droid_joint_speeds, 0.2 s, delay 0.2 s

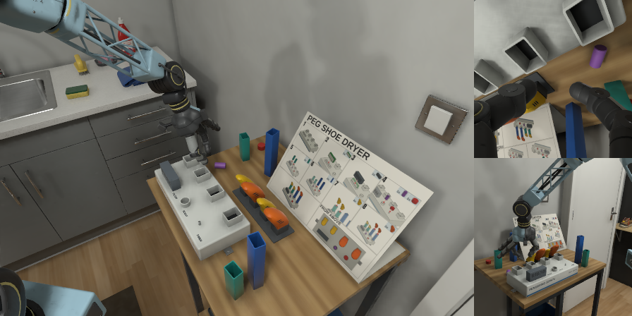R joints -16 37 -33 105 1 39 -16, 700 -199 141, -1 -32 -95, 100 7 -3, 38, tips 0 -31 176, 30 124 157, 0 30 178, -30 125 157. Torso joints 479. Base. Camera -33 -449 753, 75 15 -64, 17 -99 -3

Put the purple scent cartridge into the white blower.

[0.24, 0.30, 0.15, -0.46, 0.17, 0.16, -0.28, 0.75, 0.000, 0.000, 0.000, 0.000, 0.000, 0.000, 0.000, 0.000, 0.000, 0.000, 0.000, 0.000, -0.002, 0.000, 0.000, 0.00]
